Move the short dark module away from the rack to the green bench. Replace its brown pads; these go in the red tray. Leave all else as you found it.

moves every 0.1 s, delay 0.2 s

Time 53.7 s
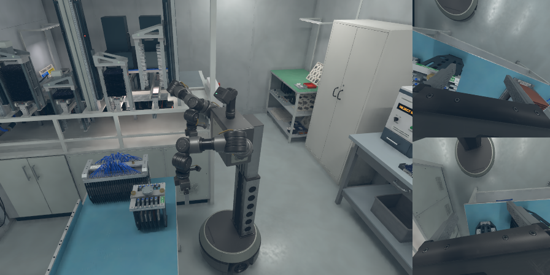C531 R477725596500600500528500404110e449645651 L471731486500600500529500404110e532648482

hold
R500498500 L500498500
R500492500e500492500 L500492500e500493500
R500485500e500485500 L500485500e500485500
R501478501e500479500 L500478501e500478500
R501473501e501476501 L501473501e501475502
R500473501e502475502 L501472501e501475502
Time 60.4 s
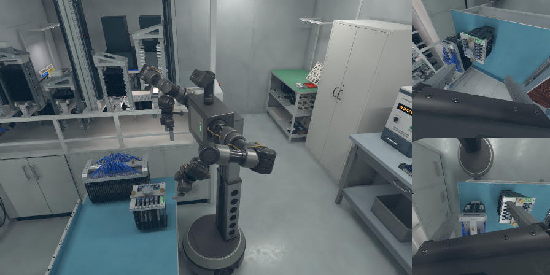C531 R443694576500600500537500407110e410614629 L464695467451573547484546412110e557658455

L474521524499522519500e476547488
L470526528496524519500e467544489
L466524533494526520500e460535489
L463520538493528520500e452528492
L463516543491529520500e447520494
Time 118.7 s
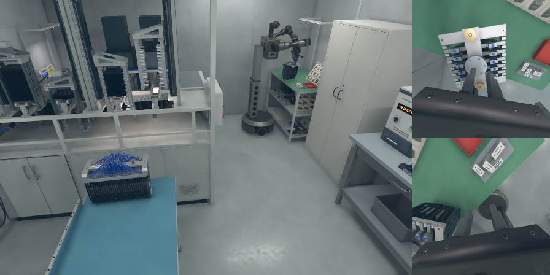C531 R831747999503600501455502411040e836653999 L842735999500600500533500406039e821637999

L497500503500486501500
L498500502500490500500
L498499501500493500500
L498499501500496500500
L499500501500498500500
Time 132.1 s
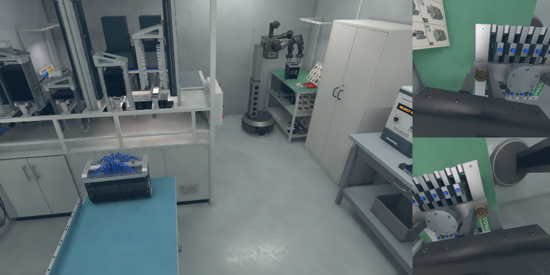C531 R825752999499600500405499469027e831650999 L866752999500600500401500487026e828656999

R502499499500440499500e497493502 L499499500500441500500
R502499499500440499500e501501499 L499499500500441500500e501509503
R502499499501441499500 L499499500500441501500e500502502
R502499500501441500500e501500499 L499499500500441501500e500499499
R502499500500441499500e501500499 L499499500500441500500e500501499
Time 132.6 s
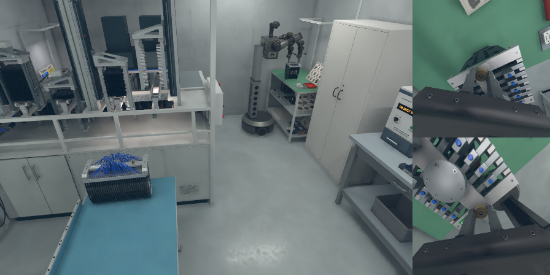C531 R825752999499600500479500402027e829647999 L866752999500600500461500408025e828661999

R502499500500441499500e501502498 L499499500500441500500e501499500
R502499500501441499500 L499499500500442501500e500499499
R502499500501441500500e500499499 L499499500500442501500e500499499
R502499501500441500500e500499499 L499499500500442500500e500499499
R502499501500441500500e501501499 L499499500500441500500e500500500
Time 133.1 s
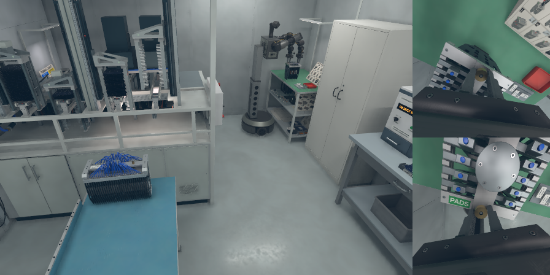C531 R825752999500600500574500433027e829647999 L866752999500600500560500420025e828661999

R502499501501441500500e501501498 L499499500500442501500e501500499
R501499501501441500500e501500499 L499499500500441501500e500501499
R501499501501440500500e500500499 L499499500500441500500e500499499
R501499501501440500500e499498500 L499499500500441500500e500500500
R501499501501441500500e500499499 L499499500500442501500e500499499
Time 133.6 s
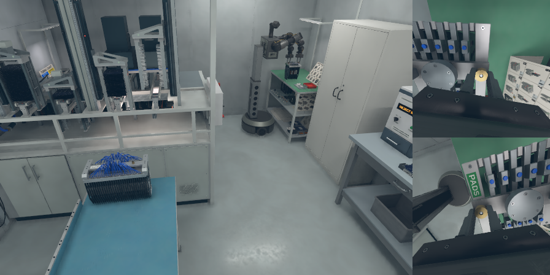C531 R826752999500600500595500530027e829647999 L866752999500600500599500512025e828661999

R501499501500441500500e500499500 L499499500500441500500e500498499
R500499501500440500500 L499499500500441500500e500500500
R500499500500445500513 L499499500500445500515
R500499500500464500500 L499499500500465500500
L499499500500486500500
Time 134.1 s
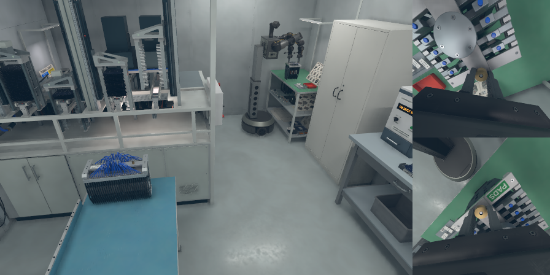C531 R826752999500600500513500599027e828645999 L866752999500600500531500595025e829662999

L499500499
R500500500500504500500 L500500499500504500500
R500500500500523500500 L500500499500524500500
R500500500500544500500 L500500500500545500500e499488496
R500500500500556500500 L500500500500556500500
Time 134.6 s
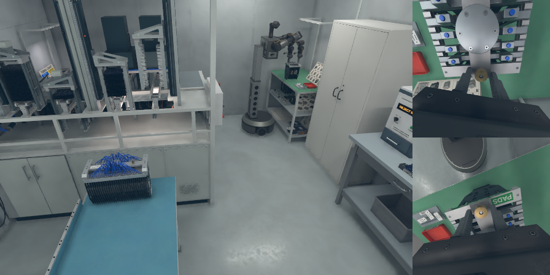C531 R826752999500600500505500600040e828645999 L866752999500600500524500597040e829662999

R500500500500558500500 L500499500500558500500
R500500500500559500500 L500499500500559500500e498485494
R500500499500558500500 L500500500500558500500
R499500500500559499500 L500500500500558500500
R499500500500558499500 L499500500500558500500
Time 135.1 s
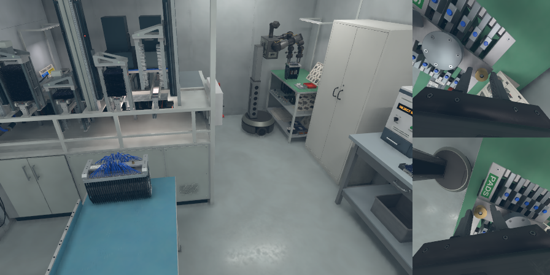C531 R826752999499600500591501541040e832653999 L866752999500600500597500523040e828655999

R500500500500559500500 L499499500500559500500
R500500500500558500500 L500499500500558500500e499495498
R500500500500558500500e502508499 L500499500500559500500
R500500500500559500500e500500501 L500501500500559500500e500501500
R500500500500559500500e500499500 L500500500500559500500e501505502
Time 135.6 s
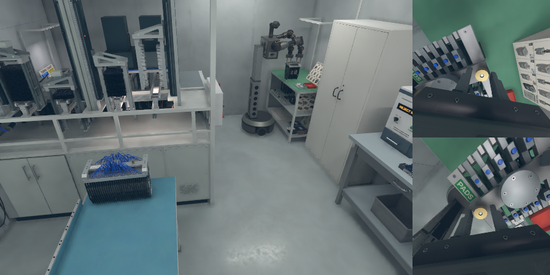C531 R826752999500600500587500451040e834659999 L866752999500600500576500435040e827651999

R499500500500558500500e499498501 L500500500500558500500
R499500500500558500500 L500499500500558500500e500499499
R499499500500559500500e499499501 L500499499500559500500e500500501
R500500500500559500500e500500500 L500500500499559500500
R500500500500559500500e499496501 L500500500500559500500e500500500
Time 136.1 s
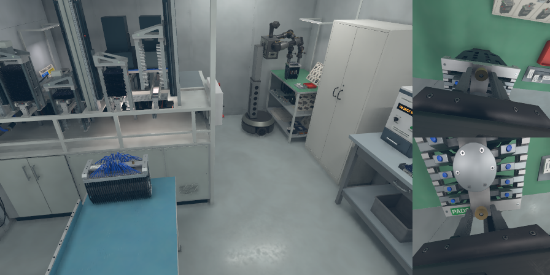C531 R826752999500600500501500400040e834659999 L866752999500600500482500402040e827651999

R499500500500559501500 L500500500500558500500e501504501
R500499500500558500500e500499500 L500500500500558500500
R500500500500558500500e500499500 L500500500500559500500e500500500
R500500500500559500500e499496501 L500499500500559500500e500501502
R499500500500559500500e500500500 L499500500500558500500e500502502
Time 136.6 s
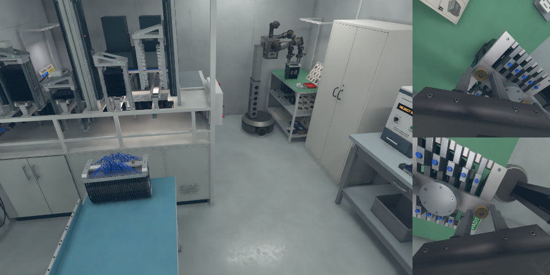C531 R826752999500600500409500458040e834659999 L866752999500600500403500477040e827651999

R500499500500558500500e501502499 L499500500500558500500e500500500
R500500500500558500500e500500500 L500500500500559500500
R500500499500556500500 L500500500500556501500
R499500499500536500500 L500500500500536500500
R499500499500514501500 L499499500500514500500
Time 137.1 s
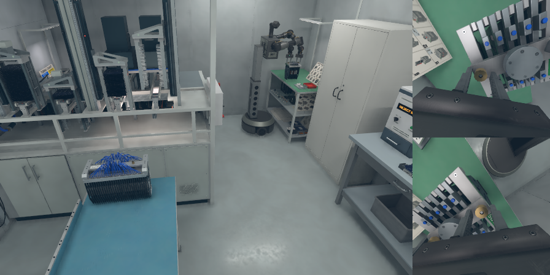C531 R826752999500600500413500549040e834659999 L866752999500600500424500565040e827649999

hold
R500500501500500500460 L500500500500500500460
hold
hold
hold
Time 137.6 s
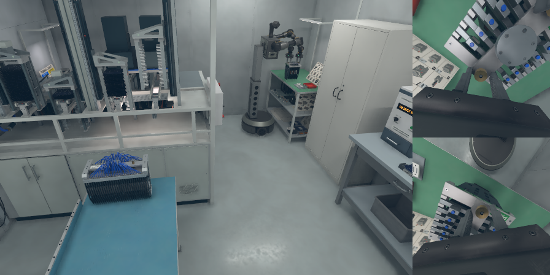C531 R826752999500600500426500567040e834661999 L866752999500600500440500580032e826648999

hold
hold
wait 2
R500499499500477500500e498491501 L499500500500476500500
R500499499500453500500 L499500500500453500500
R501499499500441500500 L499500500500442500500
